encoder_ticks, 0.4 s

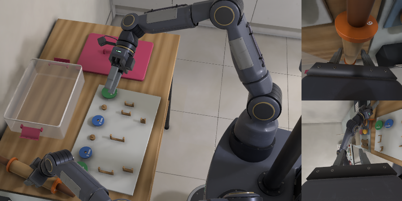R joints 0 34 -1 79 52 73 160, 551 -55 315, 4 93 -37, 2 -37 -93, 44. L joints 19 75 45 56 84 -43 34, 770 197 30, 61 2 -79, 12 99 12, 60. Torso joints 503. Base. Camera 202 624 1303, 17 -55 -81, -95 -30 0
2050,2438,2035,2943,2637,2884,3870,44,2269,2903,2562,2689,3007,1559,2437,60,503,0,0,2048

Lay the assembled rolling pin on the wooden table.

2050,2438,2036,2943,2637,2883,3870,44,2268,2830,2588,2735,3046,1510,2426,60,503,0,0,2048
